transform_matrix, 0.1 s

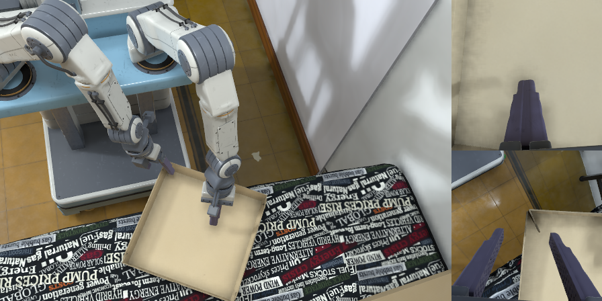R 526 136 60, 5 26 -97, 53 81 24, 62. L 702 248 41, 29 -12 -95, -37 -93 0, 0. Camera 1038 101 1247, -40 17 -90, 26 96 7
right matrix: -0.844 0.534 0.046 0.526 0.527 0.810 0.256 0.136 0.100 0.240 -0.966 0.060; gripper: 0.062
left matrix: 0.884 -0.368 0.288 0.702 -0.348 -0.930 -0.119 0.248 0.312 0.005 -0.950 0.041; gripper: 0.000

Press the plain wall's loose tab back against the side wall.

right matrix: -0.844 0.534 0.047 0.527 0.527 0.810 0.257 0.141 0.099 0.241 -0.965 0.038
left matrix: 0.883 -0.369 0.290 0.703 -0.349 -0.930 -0.118 0.249 0.313 0.002 -0.950 0.014
